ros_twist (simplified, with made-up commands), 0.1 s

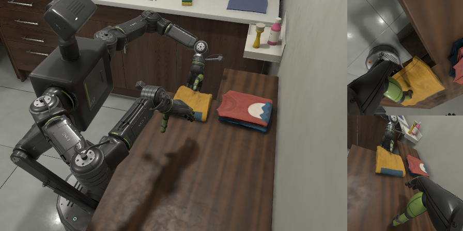R 423 -33 103, 0 0 -100, 57 82 0, 96, tips 15 -10 124, 21 103 125, 4 104 126, -13 105 121, -28 103 103. L 434 271 5, 0 -100 -9, 1 -9 100, 40, tips 15 -19 124, 21 -73 125, 4 -77 125, -12 -77 121, -28 -66 109. Base. Camera 627 -826 933, -19 69 -70, 96 26 1

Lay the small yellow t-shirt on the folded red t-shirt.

right_twist: {linear: {x: 0.000, y: 0.000, z: 0.000}, angular: {x: 0.00, y: 0.00, z: 0.00}}
right_gripper: {position: 0.096}
right_thumb: {thumb_x: 0.000, thumb_y: 0.000, thumb_z: 0.000}
right_index: {index_x: 0.000, index_y: 0.000, index_z: 0.000}
right_middle: {middle_x: 0.000, middle_y: 0.000, middle_z: 0.000}
right_ring: {ring_x: 0.000, ring_y: 0.000, ring_z: 0.000}
right_little: {little_x: 0.000, little_y: 0.000, little_z: 0.000}
left_twist: {linear: {x: -0.001, y: 0.002, z: 0.004}, angular: {x: 0.00, y: 0.00, z: 0.00}}
left_gripper: {position: 0.032}
left_thumb: {thumb_x: 0.000, thumb_y: -0.021, thumb_z: 0.000}
left_index: {index_x: 0.000, index_y: 0.015, index_z: 0.000}
left_middle: {middle_x: 0.000, middle_y: 0.016, middle_z: 0.000}
left_ring: {ring_x: 0.000, ring_y: 0.015, ring_z: 0.000}
left_little: {little_x: 0.000, little_y: 0.016, little_z: 0.000}
cmd_vel: {linear: {x: 0.000, y: 0.000}, angular: {z: 0.00}}
